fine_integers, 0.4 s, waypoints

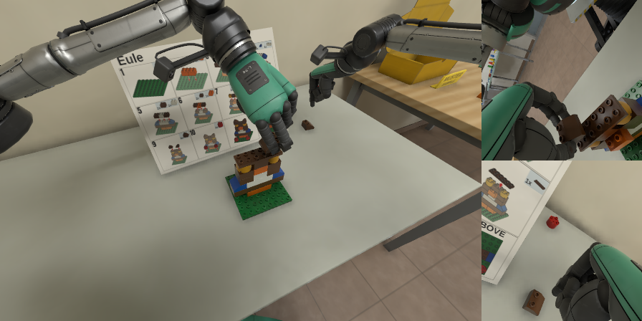R 740 -136 90, 1 0 -100, 93 36 1, 0, tips 21 44 80, 17 48 124, 6 44 74, -10 40 66, -22 39 60. L 475 -5 164, 20 -35 -91, 87 49 0, 25, tips 15 -26 124, 24 -67 125, 6 -67 125, -10 -43 55, -22 -42 50. Base. Head 8 30. Camera 222 12 381, 66 12 -74, 13 -99 -4
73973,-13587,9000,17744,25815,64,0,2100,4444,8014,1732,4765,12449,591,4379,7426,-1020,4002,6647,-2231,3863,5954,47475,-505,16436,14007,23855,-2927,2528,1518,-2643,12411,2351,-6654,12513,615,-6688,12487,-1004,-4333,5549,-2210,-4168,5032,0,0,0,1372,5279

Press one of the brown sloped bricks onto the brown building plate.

73954,-13553,8998,17743,25816,63,0,2127,4492,8092,1739,4801,12433,591,4380,7418,-1022,4003,6637,-2171,3777,6009,47502,-1231,15798,13984,23793,-3069,1054,1718,-5243,11511,2251,-5354,12113,615,-5488,11987,-1016,-4350,5538,-2177,-4170,5020,0,-13,-2,1356,5279
